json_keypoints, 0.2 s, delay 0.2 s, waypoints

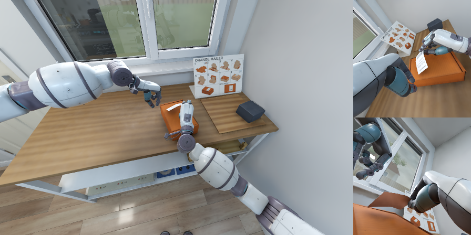R 703 -48 147, 94 -3 -35, 34 -17 92, 0, tips 21 48 153, 26 64 155, 9 55 81. L 687 127 166, 0 -1 -100, -66 75 -1, 0, tips 21 -44 153, 25 -72 155, 9 -54 93. Base. Head 0 48. Camera 172 0 621, 67 0 -74, 0 -100 0
{"right": {"points": [590.9, -44.8, 189.6, 699.6, -46.5, 138.0, 706.5, -49.9, 156.4], "thumb": [21.3, 48.3, 153.1], "index": [25.6, 64.3, 155.1], "middle": [8.8, 55.0, 81.4]}, "left": {"points": [686.5, 129.0, 285.8, 679.9, 134.9, 165.7, 693.1, 119.9, 165.9], "thumb": [21.2, -44.2, 153.4], "index": [24.6, -71.9, 154.9], "middle": [8.6, -54.1, 92.8]}, "base": [0.0, 0.0, 0.000], "head": [0.000, 0.839]}

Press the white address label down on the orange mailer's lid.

{"right": {"points": [588.8, -52.4, 169.6, 697.6, -50.8, 118.0, 704.6, -53.7, 136.5], "thumb": [23.8, 51.8, 152.1], "index": [25.6, 61.3, 154.1], "middle": [8.8, 55.0, 84.0]}, "left": {"points": [696.5, 44.0, 270.8, 689.6, 50.3, 150.7, 703.5, 34.5, 150.9], "thumb": [21.3, -43.8, 153.2], "index": [24.3, -71.2, 155.0], "middle": [8.6, -54.5, 92.7]}, "base": [-0.1, 0.2, -0.001]}
